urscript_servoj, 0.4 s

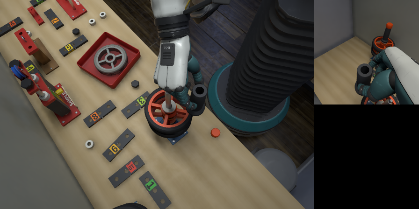R joints 47 40 102 58 -98 38, 556 -343 1191, 9 50 -86, 98 -18 0, 15, tips 15 26 124, 15 68 125, 7 45 63, -10 43 56, -22 42 51. Torso joints 389. Base. Camera 749 -342 1626, -33 -17 -93, -28 96 -8
servoj([0.8148, 0.6953, 1.7732, 1.0090, -1.7080, 0.6605])
rq_move(215)
set_thumb([0.015, 0.026, 0.124])
set_index([0.015, 0.068, 0.125])
set_middle([0.007, 0.045, 0.063])
set_ring([-0.010, 0.043, 0.056])
set_little([-0.022, 0.042, 0.051])
set_torso([0.389])
set_base([0.000, 0.000, 0.0000])

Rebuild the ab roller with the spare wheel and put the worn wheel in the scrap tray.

servoj([0.8031, 0.8953, 1.7528, 1.1116, -1.6472, 0.7383])
rq_move(254)
set_thumb([0.017, 0.047, 0.118])
set_index([0.018, 0.047, 0.119])
set_little([-0.021, 0.041, 0.051])
set_base([0.000, 0.000, 0.0001])
